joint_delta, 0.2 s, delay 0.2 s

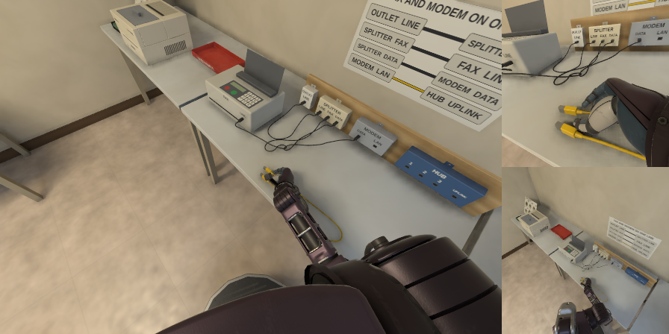R joints -7 14 -7 99 -25 -45 107, 482 -237 13, 66 29 -70, 40 -92 0, 14, tips 13 21 104, 13 58 105, 5 36 63, -9 34 56, -18 33 50. Torso joints 685. Base. Head -19 55. Camera 118 -25 655, 54 -18 -82, -32 -95 0

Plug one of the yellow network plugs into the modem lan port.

R513513494489522507489490t500501500i500498500m500500500r500500500l500500500 B500500500
